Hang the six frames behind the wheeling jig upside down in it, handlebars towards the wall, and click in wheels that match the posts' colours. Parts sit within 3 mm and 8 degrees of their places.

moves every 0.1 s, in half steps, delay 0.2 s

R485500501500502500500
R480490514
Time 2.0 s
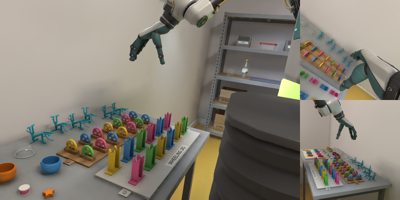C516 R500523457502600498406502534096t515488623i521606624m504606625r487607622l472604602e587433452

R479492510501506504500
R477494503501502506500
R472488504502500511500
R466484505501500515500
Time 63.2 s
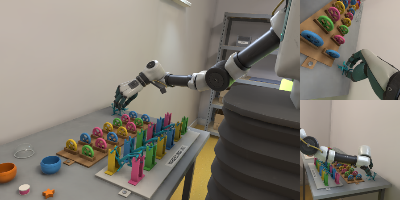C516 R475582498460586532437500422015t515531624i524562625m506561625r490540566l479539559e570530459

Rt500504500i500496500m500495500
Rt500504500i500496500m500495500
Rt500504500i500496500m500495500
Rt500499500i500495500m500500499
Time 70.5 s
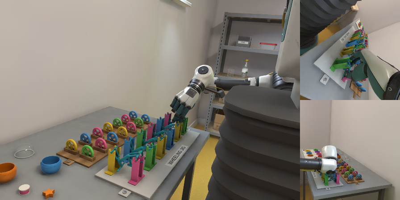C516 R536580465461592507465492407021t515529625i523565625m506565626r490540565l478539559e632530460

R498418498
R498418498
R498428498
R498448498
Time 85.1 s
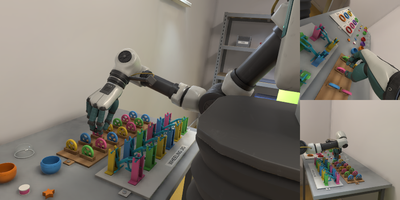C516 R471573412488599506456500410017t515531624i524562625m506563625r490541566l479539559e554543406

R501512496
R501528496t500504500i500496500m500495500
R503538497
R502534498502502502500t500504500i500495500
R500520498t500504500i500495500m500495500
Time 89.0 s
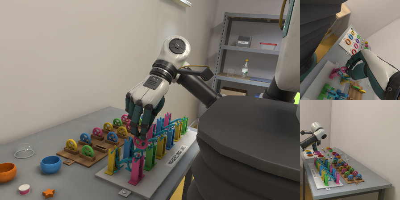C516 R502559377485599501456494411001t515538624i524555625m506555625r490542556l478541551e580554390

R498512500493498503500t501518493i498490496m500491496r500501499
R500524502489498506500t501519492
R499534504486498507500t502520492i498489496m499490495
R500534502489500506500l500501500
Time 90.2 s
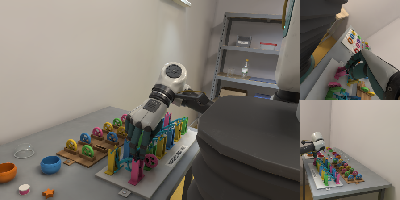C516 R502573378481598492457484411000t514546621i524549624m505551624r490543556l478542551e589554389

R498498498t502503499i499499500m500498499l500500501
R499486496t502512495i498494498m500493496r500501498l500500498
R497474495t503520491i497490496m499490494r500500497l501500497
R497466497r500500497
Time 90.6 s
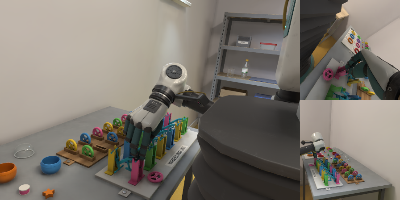C516 R502573378480598492457484411000t514544623i523550625m506551625r490540566l479539559e589554388

R498474498t503518492r500500497l501501497
Rr500500497
Rr500500497l500500498
Rr500501497l500500498
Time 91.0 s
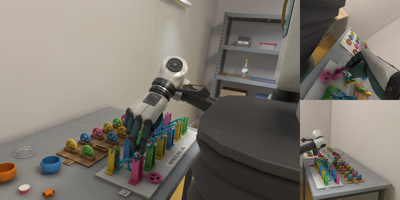C516 R502569378481598492457484411000t514547622i524549625m504550625r490540562l479540556e587554390

Rl500500498
Rt503512495i498492497m502492496r500501497l500501498
Rt502503499i499497498m502496498r500501497l500501498
Rt501498501i500499500m501499500l500501498
Rt500499500r500502500l500501500
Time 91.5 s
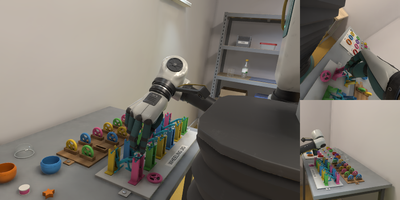C516 R502569378481598492457484411000t515547623i524550625m506551625r490541558l479540553e587554390

Rt500499499r500501502l500500501
Ri499498499r500500503l501499503
Rt501501499r500499503
R500490498
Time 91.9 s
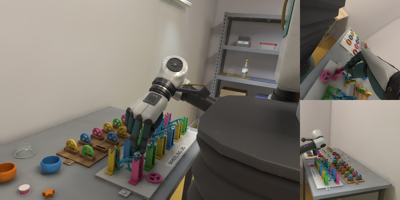C516 R502569378481598492457484411000t515544623i524550626m506551626r490542558l478541552e587554390

R500478498l500500501
R500470498
R498470498
R498478498
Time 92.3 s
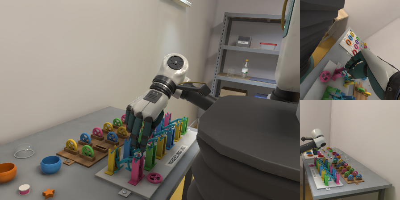C516 R502566378481598492457484411000t515543623i524550625m506551626r490541560l479540555e587554390

R498486498
hold
hold
hold
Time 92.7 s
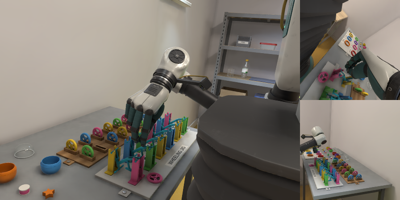C516 R502563378481598492457484411000t515543623i524550625m506551626r490541560l478540555e585553392

R475498513502500498500t500501500i500499500m500499499r500500501
R447500527507500497500t500496501i501503501m500503500r500500502l500500501
R420502539509500496500t500490501i501508500m500510500l500500502
R410506544509502496500t500487501i500509499m500513500r500500502
R408510547509502496500i500511500m500510500r499500502l500500502
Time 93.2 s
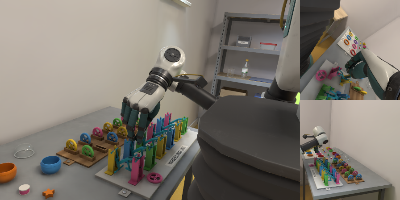C516 R497563380481598494457486411000t515543623i525551626m506551625r490541561l478540555e580553392

R412516546511502496500i499507500
R414524544511500496500m500501500r500500502l500500502
R417530541511500496500
R431530534509500496500t500500501m501499500
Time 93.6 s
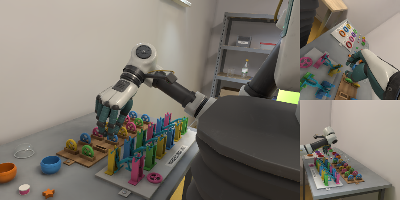C516 R480566390485599500456493411017t515531624i525562626m506564625r490541563l478540557e562550394

R452522524507502497500r500499501l501499501
R472512514
R489504506r500499501
R496500501
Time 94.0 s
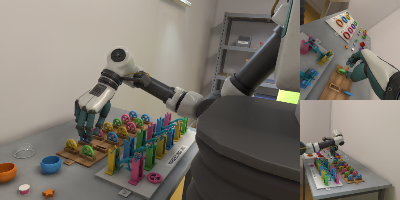C516 R466572397488599505456499410018t515530624i524563626m506563625r490541565l478540559e550545396

hold
hold
hold
hold
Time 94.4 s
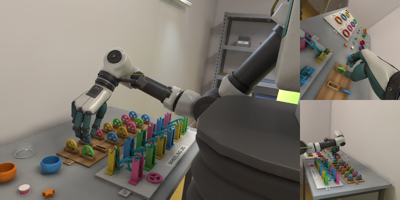C516 R465573398488599506455500411017t515531625i524563626m507563625r490540566l479539560e549545396

hold
R503496497
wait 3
R500514498
R501530496502500500500t500506500i500495500m500494500
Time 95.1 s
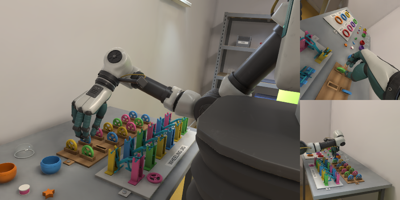C516 R465573398488599506455500411017t515531625i524563626m507563625r490540566l479539560e549545396

R501540496
R501536496t500506500i500494500m500494500
R501524496t500506500i500494500m500494500
Rt500505500i500494500m500494500
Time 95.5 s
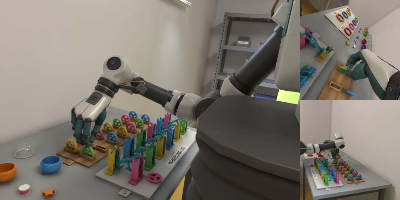C516 R465578398488599507455500411008t515535625i524559626m507558626r490540566l479539560e550545395

Rt500502499i500497499m500499499
Rt501509496i499497498m499496497l500500499
Rt502517493i498494497m499494496r500500497l500500497
Rt503521492i498492497m499491496l501500497
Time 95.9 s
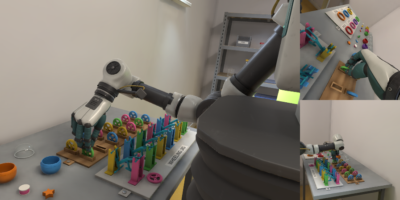C516 R465581398488599507455500411004t515536625i524555626m507555626r490540566l479539559e550546395

Ri498491497r500500497
Rt502519493m499491495r500500497l501501498
Rt502518493m499490495l500500498
Rr500500497l500500498
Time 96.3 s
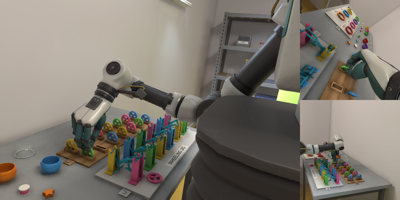C516 R465581398488599507455500411002t515538624i524556626m507555626r490540563l479539556e550546395

Rr500500497l500500498
R502478498
R502446498r500501497l500501498
R507414497
R517396496
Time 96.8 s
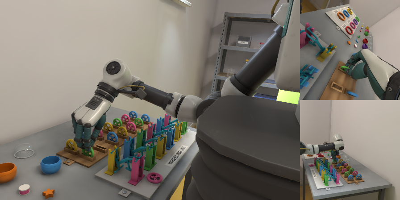C516 R465580398488599506455500411002t515538624i524555626m507555625r490540559l479540553e550546395

R542408495497500497500r499501499l500501499
R575434494493498494500
R604466492492498492500
R617486491492500492500r500502499l500501499
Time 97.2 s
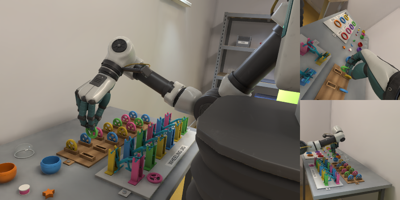C516 R468563398487599506455500411002t515538624i524555626m507555625r490541557l478541552e550544398

R621496490492500492500
R621498490490500492500
R609498489492500492500
R588498491492500492500
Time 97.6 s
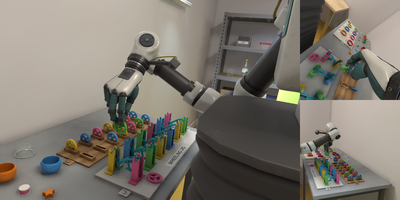C516 R490558396492600501455497411002t515538624i524555626m507555625r490543556l478542551e566547404

R559500493
R531500497
R513498497498498498500
R502498498
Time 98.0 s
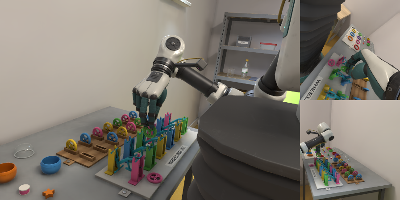C516 R507558395496600496455494411002t515538624i524555626m507555625r490543556l478542551e584546410

hold
hold
R500498498
hold
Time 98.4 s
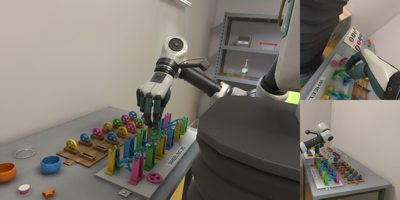C516 R509559395497600495456494411002t515538624i524555626m507555625r490543556l478542551e586545411

hold
R500518500500498500500t503521491i497489495m499489494
R500536502500496500500t503522491
R500544500
R498534498
R498532498
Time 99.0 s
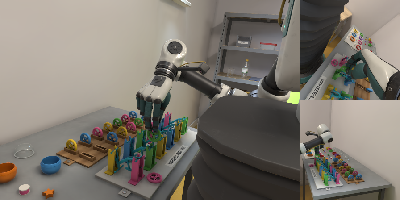C516 R510561395497600495456494410001t515538624i524555625m507555625r490543556l478542551e587546409

R498532498
R500530498
R500524498
R500522500
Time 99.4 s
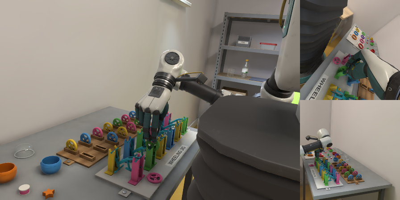C516 R509569395497600494457494410001t515538624i523555625m507555625r490543556l478542551e588547407

R500524500
R502524500
R500522500
R500510500501500496500
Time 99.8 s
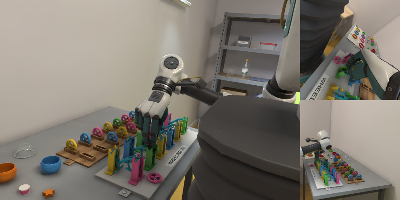C516 R509572395496600494458493410001t515539624i523555625m507555624r490543556l478542551e589548406

R500498502
R500486500
R500478500
R500478498
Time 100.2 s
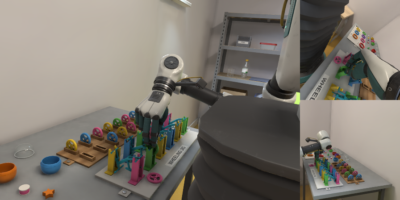C516 R509572395497600495458494410001t515538624i523555625m507555624r490543556l478542551e589548406

R500486498
hold
R498496498
hold
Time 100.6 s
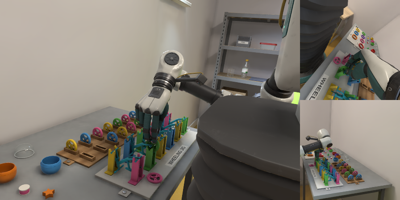C516 R510569395498600494458494410001t515538624i523555625m507555625r490543556l478542551e588547407

hold
hold
hold
R498498498
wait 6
R498508498
R498518498t502517493i499492497m499491496
R500516498t501506498i500497499m499497499
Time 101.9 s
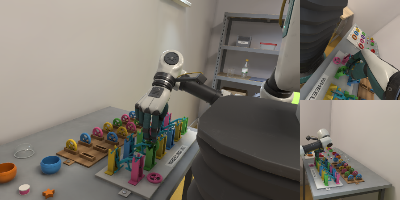C516 R509569395498600495458494410001t515538624i523555625m507555625r490543556l478542551e588547407

R500506498t500499500i500501500m500501500
Rt500497500i500503500m500503500
Rt500495500i500505500m501505500
Rt500494500i500507500m500507500r500498504l500498503
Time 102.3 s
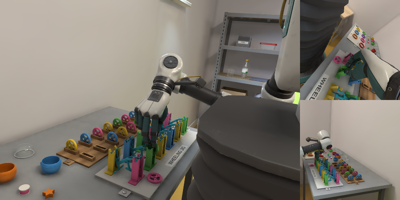C516 R509571395498600495458494410003t515537624i524556625m507556625r490543556l478542551e588548406

Ri500505500r500499503l500499504
Rt500498500m499503500r500498507l501498506
Rr500500504l501499502
Rr500499503l501498503
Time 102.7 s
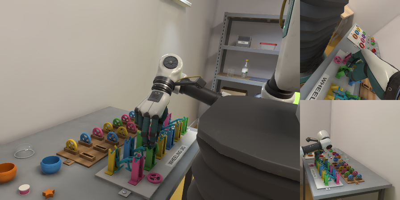C516 R509572395498600495458494410016t515531624i524562625m507562625r490542558l478541553e588548406

Rr500500502l501499503
Rr500500502
Rr500500502
Rr500500502l500500501
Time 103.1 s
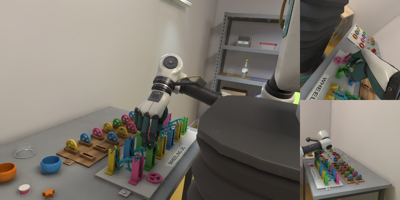C516 R509572395498600495458494410017t515531624i524563625m506563625r490541563l479539557e588548406

R491482502502500500500
R475458509r500499501
R449450519503500503500
R421466534505502505500
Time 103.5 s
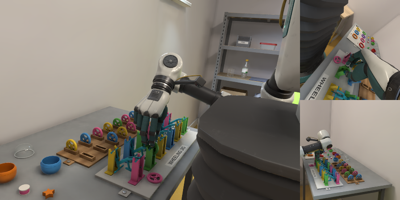C516 R508570396498600495458495410017t515531624i524563625m506563625r490541566l479539559e588548406

R401488541507502506500
R392502546507502506500
R392510546507502506500
R395514546508502508500
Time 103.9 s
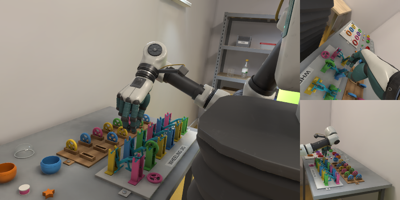C516 R493565403495600498457496410017t515531624i524563625m506563625r490540566l479539559e573547408

R396520544508502508500
R396524544508502508500
R407524539507502506500
R425520534507502506500
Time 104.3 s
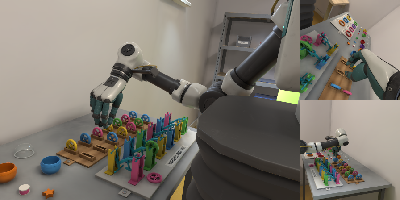C516 R472568412491600502456498410017t515531624i524563625m506563625r490540566l479539559e555542408

R450514524505502505500
R473506512
R489500502
R498498500
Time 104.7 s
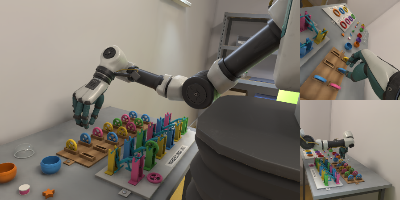C516 R458573418488599505455500411017t515531624i524563625m506563625r490540566l479539559e542535409

R500498498502500500500
hold
hold
hold
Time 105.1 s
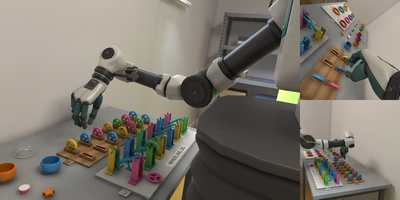C516 R457573419488599506455500411017t515531624i524563625m506563625r490540566l479539559e541534409

hold
hold
R503496497
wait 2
R500496498
hold
R500498498
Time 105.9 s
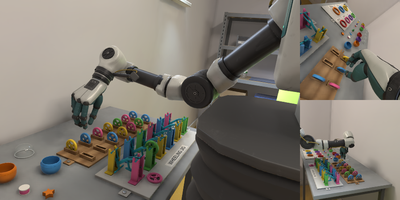C516 R457573419488599506455500411017t515531624i524563625m506563625r490540566l479539559e541534409

R500512498
R501528496t500505500i500496500m500496500
R501538496
R501536496t500505500i500496500m500496500
R501522496t500505500i500496500m500496500
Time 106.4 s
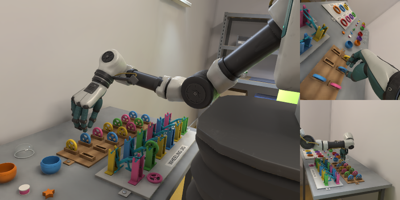C516 R457577419488599506455500411013t515533624i524561625m506561625r490540566l479539559e541534409

Rt500504500i500496500m500496500
Rt500504500i500496500m500496500
Rt500501499i499500500m499500500
Rt501509497i499498499m500497499r500500499l500501499
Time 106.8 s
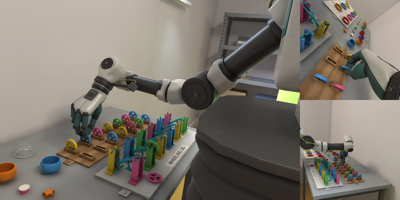C516 R457581418488599506455500411005t515537625i524557625m506557625r490540566l479539559e541535408

Rt502515494i498494498m500494497r500500497l501500498
Rt502518493i498491497m500492496l501500497
Rr500500497l501500497
Rm499491496r500500497
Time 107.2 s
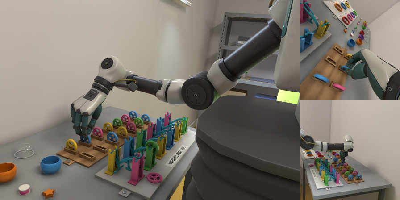C516 R457581418488599506455500411003t515539624i523557625m507557625r490540565l479539558e541535408

Ri499491496r500500497l500500498
Rr500500497l500500498
R500480498r500500497l500501498
R500450498
R505420497i498492497r500501498l500501498
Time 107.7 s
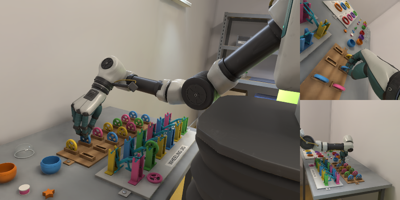C516 R457581418488599506455500411002t515539624i524556625m507556625r490540560l479539555e541535408

R510404494
R530410486497500497500
R557428474495500495500r499501499l500501499
R582456463492500492500
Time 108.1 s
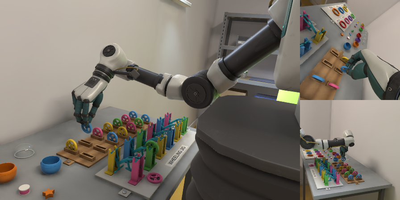C516 R458568418487599507455500411002t515539624i523556625m507556625r491540558l479540552e542534409

R595478458492500492500
R600494455490500492500r500501499l500501499
R600500455490500492500
R589500458490500492500
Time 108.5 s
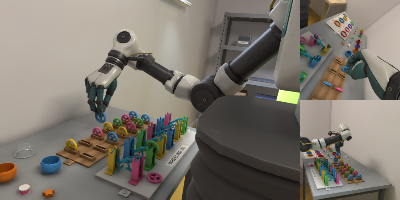C516 R472558412491600502455498411002t515539624i523556625m507556625r490541557l478541551e551539410

R573498465492500492500
R550498476
R528498486
hold
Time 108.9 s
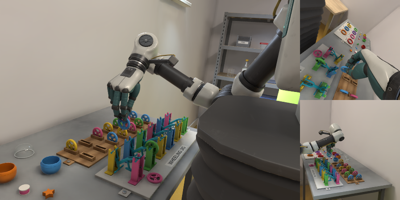C516 R489558404496600496455495411002t515539624i523556625m507556625r490542556l478542551e565544410

R503498497498500500500
hold
hold
hold
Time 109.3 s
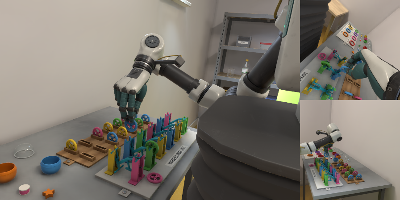C516 R493559403497600495455494411002t515539624i523556625m507556625r490542556l478542551e569545410

R502514500496496501500t501519492i498490496m499489494r500501500
R502530502489494504500
R502538502489494504500t502520492
R500536500493496503500
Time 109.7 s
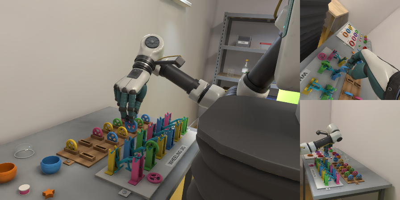C516 R493559403496600494456493411001t515540624i523556625m507556625r490542556l478542551e569545410

R500534498
R501536496
R501532496
R500526498
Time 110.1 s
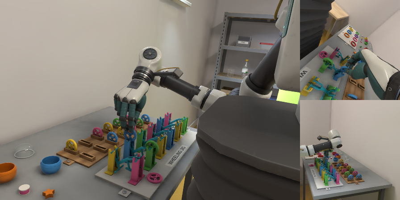C516 R493567403495599488458487410001t515540624i523556625m507556625r490543556l478542551e571546409

R500522500
R502526498
R502526498t503521491m499490495
R502522498
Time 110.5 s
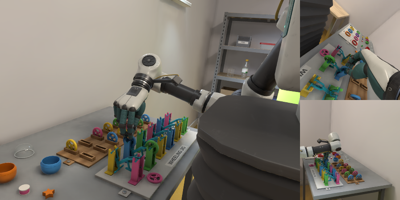C516 R493572403494599488459487410001t515540624i523556625m507556625r490543556l478542551e572547407

R500512500
R500500498
R500488498
R500478498
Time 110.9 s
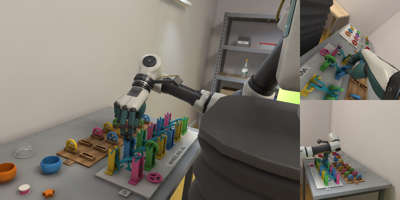C516 R493572403494599488459486410001t515541623i523557625m506557625r490543556l478542551e572547407

R500478498
R500484498
hold
hold
